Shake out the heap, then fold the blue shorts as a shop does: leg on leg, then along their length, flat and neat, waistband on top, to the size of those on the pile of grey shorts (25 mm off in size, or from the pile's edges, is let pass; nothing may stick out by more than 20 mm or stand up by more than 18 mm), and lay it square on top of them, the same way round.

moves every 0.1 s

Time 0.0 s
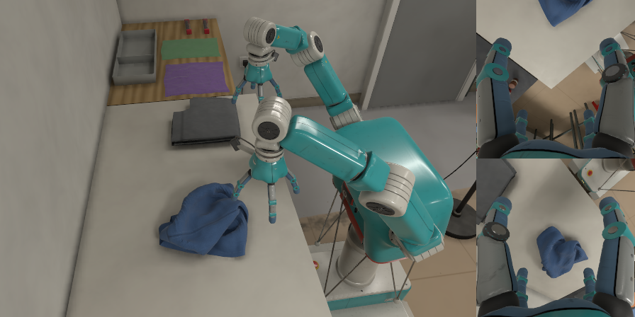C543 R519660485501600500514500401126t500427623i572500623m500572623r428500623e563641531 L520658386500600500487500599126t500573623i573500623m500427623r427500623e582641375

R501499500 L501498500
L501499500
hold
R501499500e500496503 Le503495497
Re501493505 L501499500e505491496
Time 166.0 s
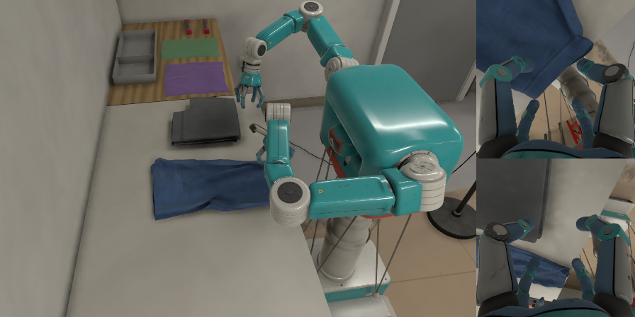C543 R515707546491597477588496453072t500457623i542500624m500543623r457500623e574647605 L534709466503599515481486597073t500543623i543500623m500457623r457500623e535667387

R487500465497504495500 L491500484504486498500
R488501465497503494500 L491500485503486498500
R488501466496503494500 L490500486503486498500
R488501466496504495500 L490500486504485498500
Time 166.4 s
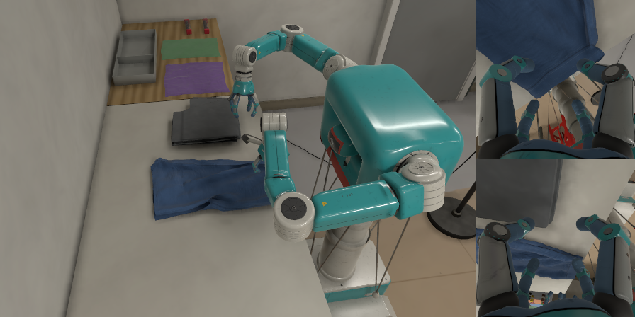C543 R509707531498596472585486448072t500457623i542500624m500543623r457500623e558665600 L530709459502598521461481590073t500543623i543500623m500457623r457500623e537669378

R488501465497504495500 L489500486504485498500
R488500465497504495500 L489500487504486498500
R488501466497503495500 L489500489504486498500
R489503466497502497500 L489500489503486498500
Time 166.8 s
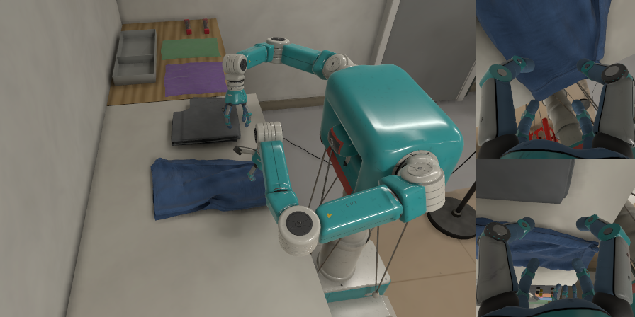C543 R504708516504594468580478445072t500457623i542500624m500543623r457500623e544673590 L525710454500596528442477578073t500543623i543500623m500457623r457500623e539672370

R490505465498502499500 L488500489503485498500
R490506463 L488500489504485498500
R491507462500500500500 L487501490504487498500
R491508462 L486501492503488498500
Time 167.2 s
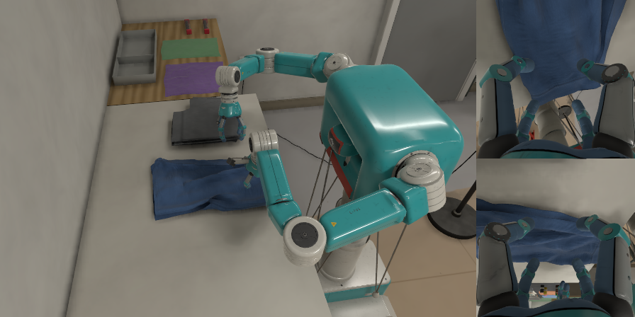C543 R499711500505594466579475444072t500457623i542500624m500543623r457500623e534678578 L519710449497594533426476563073t500543623i543500623m500457623r457500623e542674364

R491509464 L482504495502491499500
R491509466 L476508497
R492509468 L471511499
R493510471 L469513501500500500500
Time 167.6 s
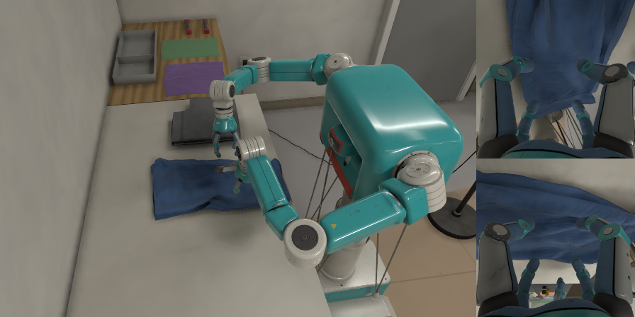C543 R495716485505594466579475444072t500457623i542500624m500543623r457500623e527681565 L509714448495594534421476556073t500543623i543500623m500457623r457500623e542676365

R495510475 L471514501
R495510479 L475514501
R497512485 L482516500
R498517492 L491519500
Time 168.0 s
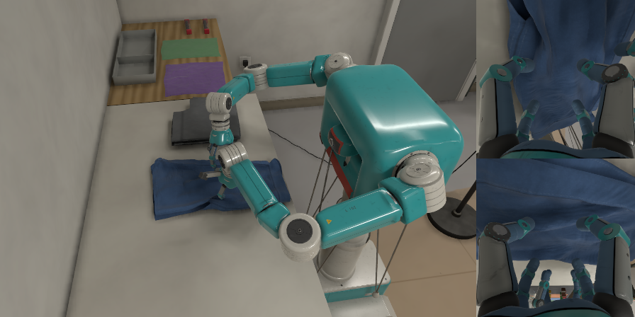C543 R492721476505594466579475444072t500457623i542500624m500543623r457500623e524683556 L498721448496594534421476556073t500543623i543500623m500457623r457500623e541678370

R500522497 L498522500
R501524499 L500524500
R501518502 L501518500
R500508507 L501507500
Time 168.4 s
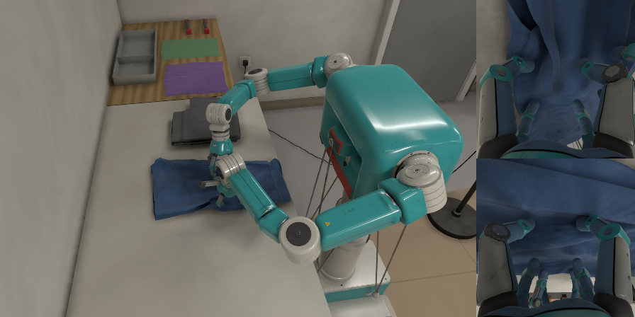C543 R492731475505594466579475444072t500457623i542500624m500543623r457500623e525688556 L497731448495594534421476556073t500543623i543500623m500457623r457500623e542683371

R499500511
R499498512
R499499513
R499499513
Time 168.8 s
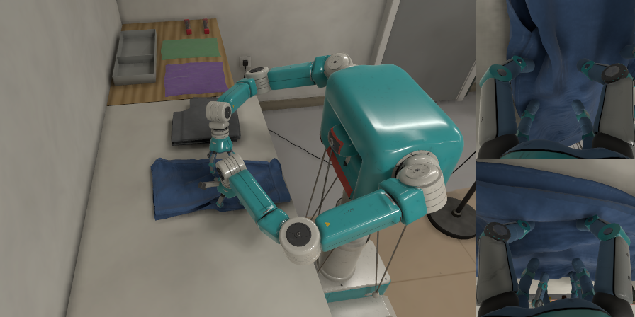C543 R491731480505594466579475444072t500457623i542500624m500543623r457500623e527688559 L497731448495594534421476556073t500543623i543500623m500457623r457500623e542683371

R499499512
R499499511
R499499509
R500499507i501500500
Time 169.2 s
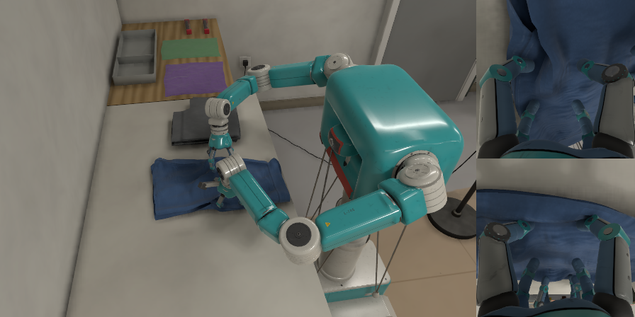C543 R491731485505594466579475444072t500457623i542500624m500543623r457500623e528688563 L497731448495594534421476556073t500543623i543500623m500457623r457500623e542683371

R500499504i501500499
R500498502t500499500
hold
hold
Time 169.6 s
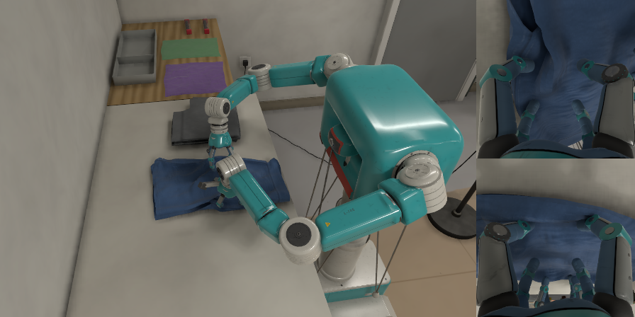C543 R491731486505594466579475444072t500458623i543500623m500543623r457500623e528687563 L497731448495594534421476556073t500543623i543500623m500457623r457500623e542683371

R501499501
R500498504
R500498508
R500497510t500499500
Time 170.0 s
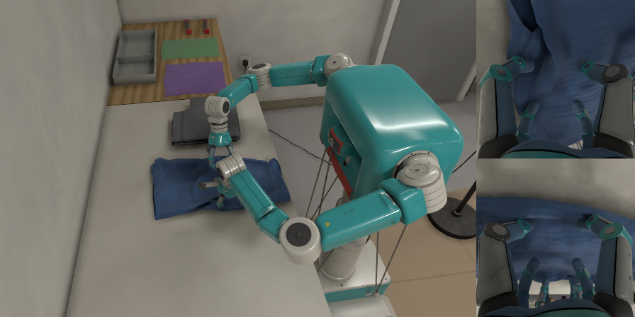C543 R490731487505594466579476444073t500457623i543500623m500543623r457500623e529687565 L497731448495594534421476556073t500543623i543500623m500457623r457500623e542683371

R500496509
R500495508
R501494508
R501493507
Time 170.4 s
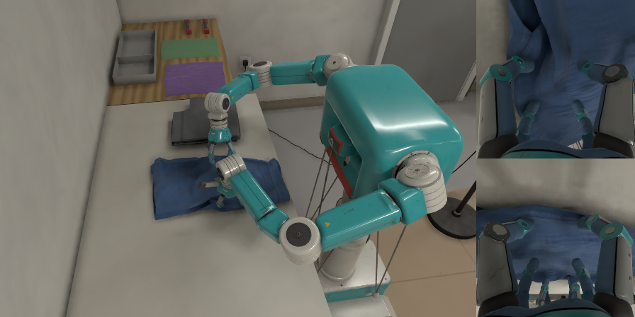C543 R490730491505594466579475444073t500457623i543500623m500543623r457500623e530686567 L497731448495594534421476556073t500543623i543500623m500457623r457500623e542683371

R501492507
R502491507
R504489506
R510480503 Li501500500
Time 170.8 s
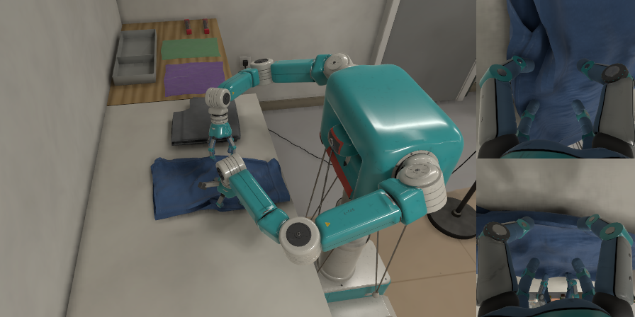C543 R491726494505594466579475444073t500457623i543500623m500543623r457500623e531684570 L497731448495594534421476556073t500543623i543500623m500457623r457500623e542683371

R514472499
R511478498
hold
hold
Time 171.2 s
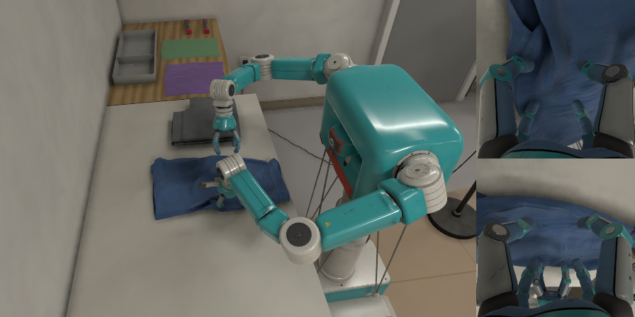C543 R495719494505594466579476444073t500457623i543500623m500543623r457500623e531681572 L497731448495594534421476556073t500543623i543500623m500457623r457500623e542683371

hold
R509498496t500504500i496500501m500496500r504500500 L503488500t500496500i496500500m500504500r504500500
R518497492t500512500i488500501m500488500r512500500 L504478499t500495500i495500500m500505500r505500500
R523496490t500512500m500488500r512500500 L506473498t500495500m500505500r505500500
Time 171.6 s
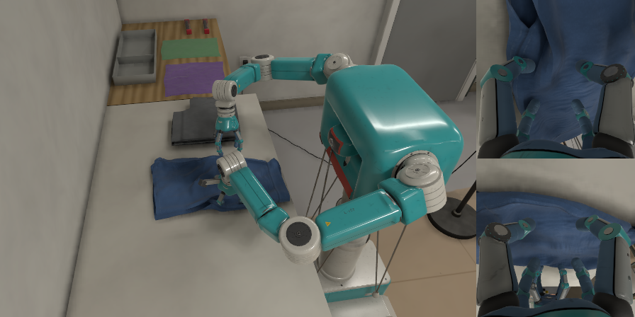C543 R498718492505594466579476444066t500461623i540500623m500540623r461500624e531681572 L498727448495594534421476556068t500540623i541500623m500459623r459500623e541681370

R525496489t500512500i488500500m500488500r512500500 L508475498t500499500i499500500m500501500r501500500
R526497489t500505499i493500498m500493498r507500498 L513481498500500501500t500492498i488500497m500513497r513500497
R527497489t500514495i480500492m500480492r520500492 L518487497499500502500t500498500i497500500m500502500r502500500e504499489
R528497488t500504499i495500499m500495499r506500499 L523491497498500503500t500491498i488500497m500513497r513500497
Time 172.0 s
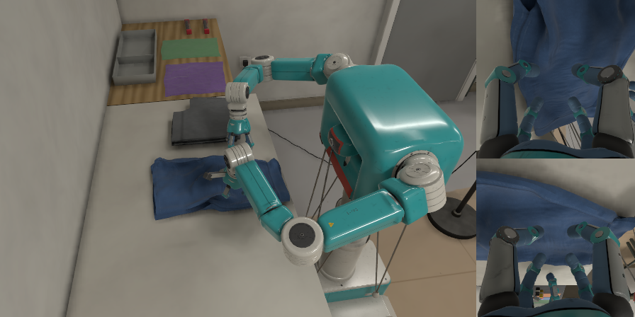C543 R509718487505594466579475444039t500473622i526500621m500526621r475500622e531682571 L503719447494594533421475556054t500534622i533500622m500467622r467500622e542678367

R529497488t500512496i483500494m500483494r517500494 L525492497498500503500t500502501i503500501m500496501r496500501
R530498488t500495502i506500503m500506503r494500503 L528493497498500504500
R531499488t500495502i507500503m500507503r492500503 L530493497499500504500
R533500489i510500504 L531493497499500503500i503500501
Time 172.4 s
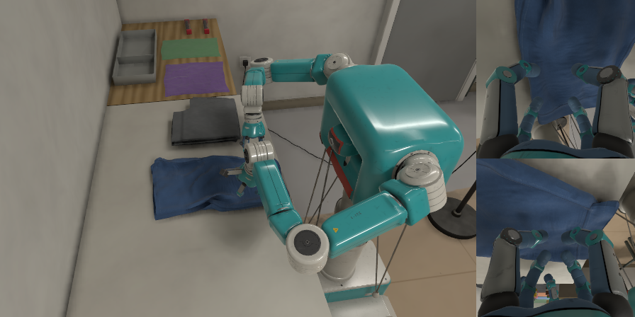C543 R521717482505594466579475444032t500476622i521500621m500521621r479500621e530684569 L514716445488594531423471557057t500536623i535500623m500465623r465500623e544677361

R533502489 L532494497498500503500
R531503490 L533495497498500503500
R528504491 L533495497498500503500
R521507494 L533496497498500503500
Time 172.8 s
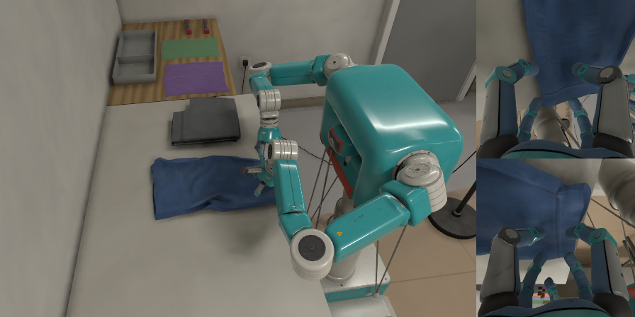C543 R534719477505594466579475444040t500473623i526500623m500526623r473500623e529687565 L528714444483594529424469557059t500536623i536500623m500464623r464500623e545676358

R512511497 L532496497499500503500
R506517498 L531497497499500503500
R503520500 L528497497499500502500
R500517505 L518497499499500501500
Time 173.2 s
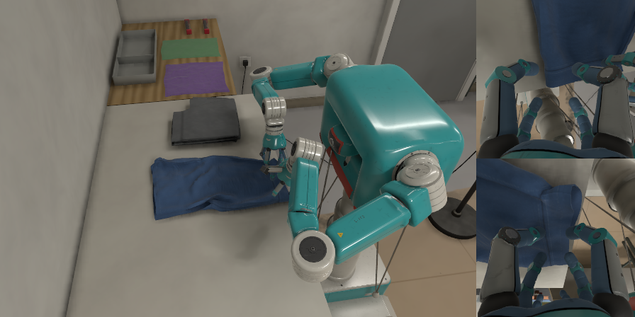C543 R538726476505594466579475444040t500473623i526500623m500526623r473500623e531692565 L540713442479594528425466557059t500536623i536500623m500464623r464500623e546677357

R498511510
R498509512
R499507512
R500505510
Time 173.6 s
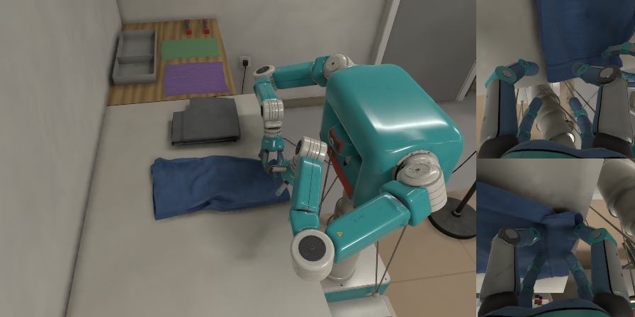C543 R537731481505594466579475444040t500473623i526500623m500526623r473500623e535693570 L542713442479594527425467558059t500536623i536500623m500464623r464500623e545676358

R499502508
R499501508
R500500508
hold
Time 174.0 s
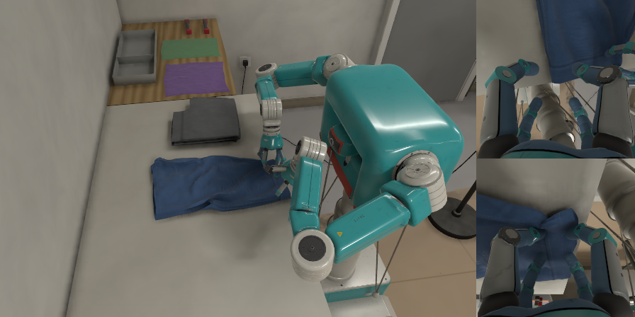C543 R537732484505594466579475444040t500473623i526500623m500526623r473500623e537693574 L542713442479594527425467558059t500536623i536500623m500464623r464500623e545676358

R500497502
R500489504i501500501
R499479507
R500469506
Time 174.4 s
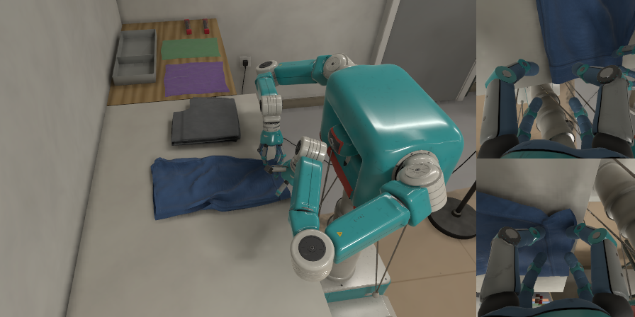C543 R536728486505594466579475444040t500473623i527500623m500526623r473500623e537690575 L542713443479594527425467558059t500536623i536500623m500464623r464500623e545676358

R501465504e491477501
R501475502
hold
hold
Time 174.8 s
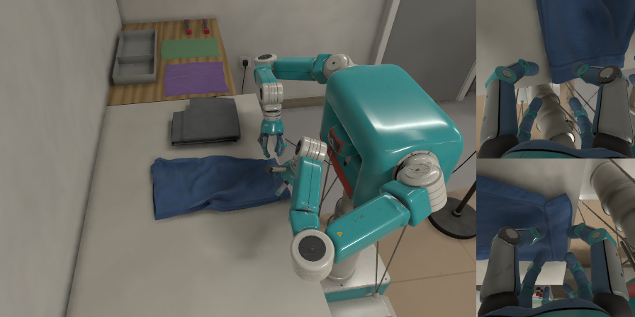C543 R536718487505594466579475444040t500473623i527500624m500526623r473500623e535683576 L542713442479594527425467558059t500536623i536500623m500464623r464500623e545677358

hold
R502501498503500502500t500496500i504500499m500505500r495500500 L502502505498499499500t500502500i501500500m500499500r499500500
R503503497506499505500t500489500i511500499m500511500r489500500 L503505510495499499500
R504504497508499506500 L504507513494499499500
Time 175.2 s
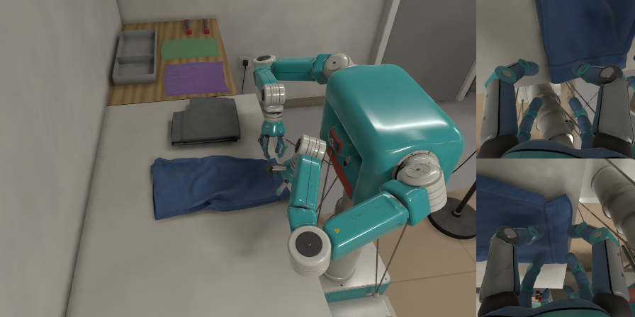C543 R537719487502595470580480444048t500469623i530500623m500530623r470500623e533684573 L542714444480595524424469558061t500537623i537500623m500463623r463500623e544677362

R505504498508499506500 L504508514494498498500i501500500m500499500r499500500
R505505497508499506500 L504509514494497497500
R505506497509499506500 L503509513494497498500
R504506497509499507500m500501500 L504510512494498498500
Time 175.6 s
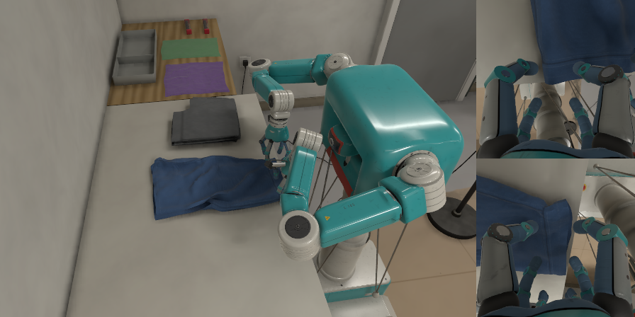C543 R538722486494598482582495443062t500462623i538500623m500537623r463500623e528684565 L544719450482597514421477557062t500538623i537500623m500463623r463500623e540677372

R504507498509499507500 L504510511494498498500
R503508499507500505500 L503511510494497498500
R502510499504500502500 L502512508494498498500
R501511500 L501513505
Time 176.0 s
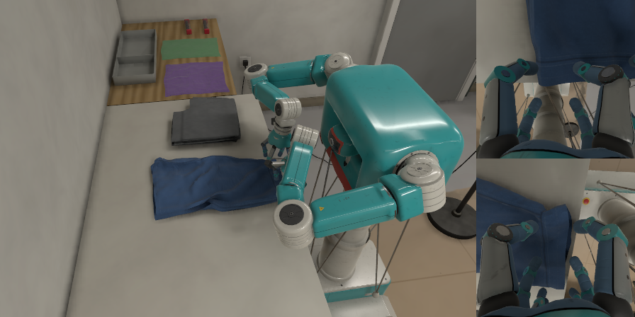C543 R539726485487599492582506444062t500462623i538500623m500537623r462500623e525685558 L545724454485599505419485556062t500538623i537500623m500463623r463500623e538679381

R501512500 L501514502
R501512500 L501514500500499500500
R501511500 L501513500
R501510500 L501513500
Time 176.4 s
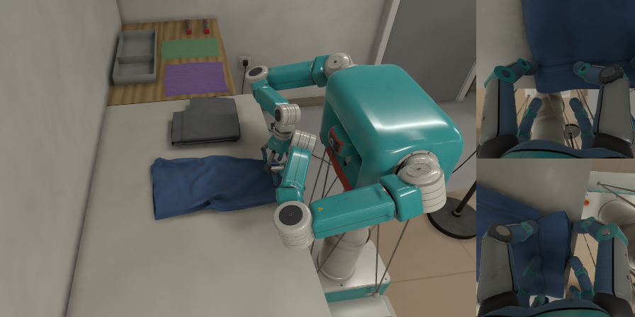C543 R539731486488599492583506444062t500462623i538500623m500538623r462500623e527689559 L545731454486599504418486556062t500538623i537500623m500463623r463500623e539682382

R501509500 L501512500
R501506500 L501507500
hold
R500500500i500500501
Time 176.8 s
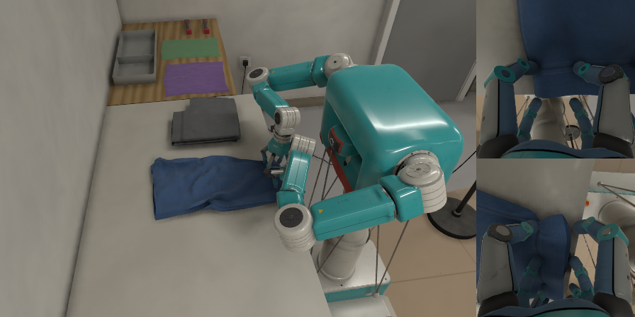C543 R539734486488599492583506444062t500462623i537500622m500538623r462500623e528690559 L545734454485599504418486556062t500538623i538500623m500463623r463500623e540684382

hold
hold
Rt500504500i496500501m500495500r505500500 Lt500495500i495500500m500505500r505500500
hold
